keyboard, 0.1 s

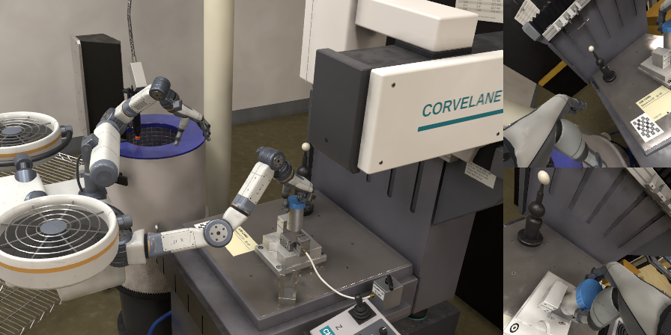R 174 914 1511, 1 100 1, 90 -1 43, 41, tips 15 17 124, 24 73 125, 6 74 125, -10 41 57, -22 41 52. L -173 816 1768, 0 100 0, -87 0 -49, 96, tips 15 12 123, 21 -106 124, 4 -106 125, -13 -107 122, -28 -104 102. Camera 1118, 2 46 89, 100 -4 0

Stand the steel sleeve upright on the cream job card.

R> a9 r15 w5 x15 thumb 0 -1 1 ring 0 1 -1
